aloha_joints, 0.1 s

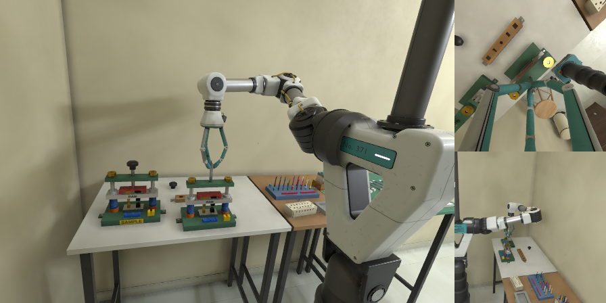R joints 51 117 -49 122 -68 85 85, 261 -442 229, -3 8 -100, -25 96 9, 5, tips 0 -4 198, 9 6 198, -9 6 198. Torso joints 357. Base. Camera 445 305 515, -30 -91 -28, -96 28 10
[0.891, 2.050, -0.847, 2.123, -1.194, 1.486, 1.480, 0.03, 0.000, -0.004, 0.198, 0.009, 0.006, 0.198, -0.009, 0.006, 0.198, 0.357, 0.000, 0.000, 0.000]

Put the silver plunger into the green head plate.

[0.891, 2.051, -0.857, 2.126, -1.198, 1.478, 1.479, 0.02, 0.000, -0.002, 0.197, -0.010, 0.002, 0.191, 0.011, 0.002, 0.191, 0.357, 0.000, 0.000, 0.000]
